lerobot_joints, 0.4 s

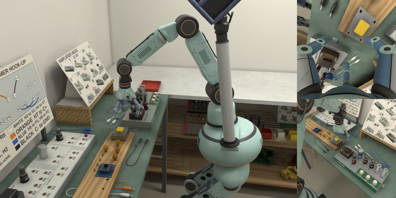R joints -23 14 105 -4 52 19, 413 175 980, 0 1 -100, 99 10 1, 99, tips 0 -58 147, 50 29 146, -49 29 146. Torso joints 241. Base. Camera -87 1375 1668, 27 -86 -42, -96 -29 -1
{"j1.pos": -22.5, "j2.pos": 14.3, "j3.pos": 104.9, "j4.pos": -3.9, "j5.pos": 51.7, "j6.pos": 18.8, "grip.pos": 70, "thumb_x.pos": 0.0, "thumb_y.pos": -58.0, "thumb_z.pos": 146.9, "index_x.pos": 49.8, "index_y.pos": 28.8, "index_z.pos": 146.4, "middle_x.pos": -49.5, "middle_y.pos": 28.7, "middle_z.pos": 146.3, "t1.pos": 240.7, "forward.pos": 0.0, "left.pos": 0.0, "turn_left.pos": 0.0}

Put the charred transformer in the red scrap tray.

{"j1.pos": -11.0, "j2.pos": 11.0, "j3.pos": 109.4, "j4.pos": -2.1, "j5.pos": 50.2, "j6.pos": 6.4, "grip.pos": 70, "thumb_x.pos": 0.0, "thumb_y.pos": -57.8, "thumb_z.pos": 146.9, "index_x.pos": 49.6, "index_y.pos": 29.1, "index_z.pos": 146.4, "middle_x.pos": -49.8, "middle_y.pos": 28.8, "middle_z.pos": 146.3, "t1.pos": 240.7, "forward.pos": -0.1, "left.pos": -0.1, "turn_left.pos": 0.0}
